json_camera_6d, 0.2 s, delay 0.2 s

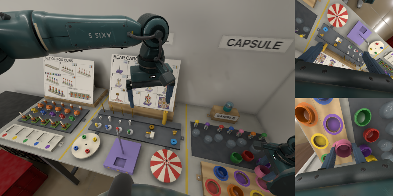R 474 297 495, 0 77 64, 24 -62 75, 43. L 9 11 404, 0 77 64, -98 11 -13, 110. Base. Head -10 40. Camera 629, 0 -77 -64
{"right": {"position": [0.474, 0.297, 0.495], "rotation": [-0.970, -0.152, 0.189, 0.242, -0.621, 0.746], "gripper": 0.043}, "left": {"position": [0.009, 0.011, 0.404], "rotation": [0.174, 0.633, -0.755, -0.985, 0.112, -0.133], "gripper": 0.110}, "base": [0.000, 0.000, 0.000], "head": [-0.174, 0.698]}

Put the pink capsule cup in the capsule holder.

{"right": {"position": [0.495, 0.335, 0.493], "rotation": [-0.970, -0.152, 0.190, 0.243, -0.621, 0.745], "gripper": 0.037}, "left": {"position": [0.010, 0.011, 0.404], "rotation": [0.174, 0.633, -0.754, -0.985, 0.112, -0.133], "gripper": 0.110}, "base": [0.000, 0.000, 0.000], "head": [-0.176, 0.698]}
